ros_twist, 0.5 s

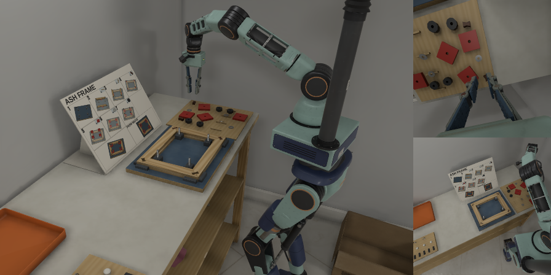R 647 -80 95, 0 -1 -100, 96 29 -1, 26. Base. Camera -371 1191 772, 51 -70 -50, -80 -61 4

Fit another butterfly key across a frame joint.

twist: {linear: {x: 0.023, y: -0.049, z: -0.075}, angular: {x: 0.00, y: 0.00, z: 0.14}}
gripper: {position: 0.026}
cmd_vel: {linear: {x: 0.000, y: 0.000}, angular: {z: 0.000}}
